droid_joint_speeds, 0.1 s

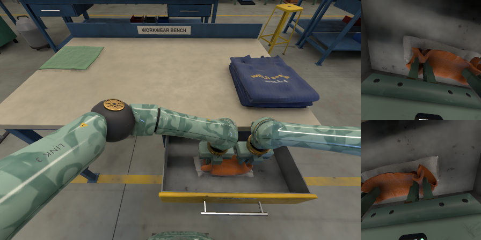R joints 81 55 -103 114 88 -80 88, 416 -251 709, 0 1 -100, 0 -100 -1, 11. L joints 85 -13 -109 71 102 -85 113, 417 -120 709, 1 2 -100, 0 -100 -2, 12. Torso joints 238. Base. Head 0 52. Camera 185 0 1265, 62 0 -78, 0 -100 0

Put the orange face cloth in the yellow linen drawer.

[-0.15, -0.11, -0.03, -0.19, -0.17, 0.11, -0.08, 0.94, -0.20, -0.06, -0.05, -0.25, -0.13, 0.11, -0.17, 0.94, 0.000, 0.000, 0.000, 0.00, 0.00, 0.00]
